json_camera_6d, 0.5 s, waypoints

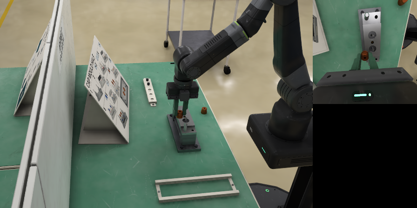R 89 30 1362, -5 83 56, 99 -5 16, 22. Base. Camera 917, 4 -83 -56
{"arm": {"position": [0.089, 0.030, 1.362], "rotation": [-0.159, -0.563, 0.811, 0.986, -0.049, 0.159], "gripper": 0.022}, "base": [0.000, 0.000, 0.000]}

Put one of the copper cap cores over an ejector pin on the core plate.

{"arm": {"position": [0.117, 0.027, 1.375], "rotation": [-0.158, -0.563, 0.811, 0.986, -0.051, 0.156], "gripper": 0.000}, "base": [0.000, 0.000, 0.000]}
